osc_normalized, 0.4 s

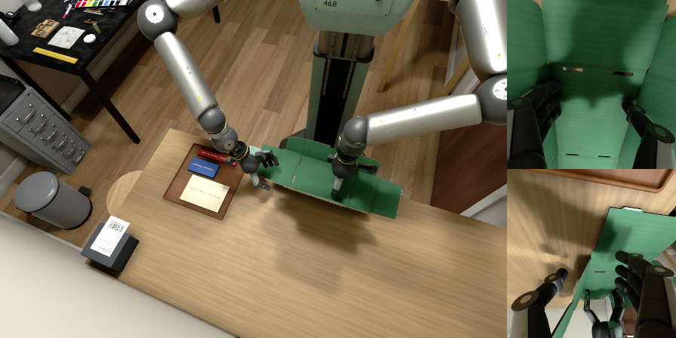R 480 -155 870, -7 50 -86, -99 -12 1, 72, tips 0 -46 145, 23 44 147, 0 44 146, -23 44 147. L 425 79 840, 0 -1 -100, 100 -10 0, 95, tips 0 57 145, 23 -55 146, 0 -56 146, -23 -55 147. Base. Camera 914 12 1774, -43 -22 -88, -29 95 -9

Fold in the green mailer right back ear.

[-0.144, 0.097, -0.003, 0.013, 0.001, -0.013, -0.15, 0.000, 0.000, 0.000, 0.000, 0.000, 0.000, 0.000, 0.000, 0.000, 0.000, 0.000, 0.000, -0.007, 0.001, -0.039, 0.000, 0.000, 0.000, -0.53, 0.000, 0.000, 0.000, 0.000, 0.000, 0.000, 0.000, 0.000, 0.000, 0.000, 0.000, 0.000, 0.000, 0.000, 0.000]
